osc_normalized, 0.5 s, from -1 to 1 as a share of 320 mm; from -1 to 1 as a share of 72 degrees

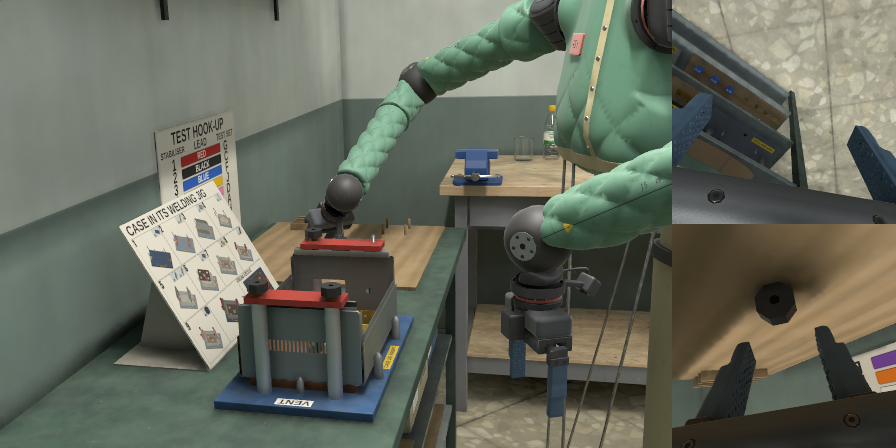R 605 -507 69, 24 -66 -71, 94 33 0, 49. L 454 456 103, 0 0 -100, 0 100 0, 110. Base. Camera 871 1358 583, -16 -96 -24, -98 18 -4

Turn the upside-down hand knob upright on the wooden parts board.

[0.002, -0.001, -0.060, -0.001, 0.002, -0.007, 0.10, 0.000, 0.000, 0.000, 0.000, 0.000, 0.000, -1.00, 0.000, 0.000, 0.000]
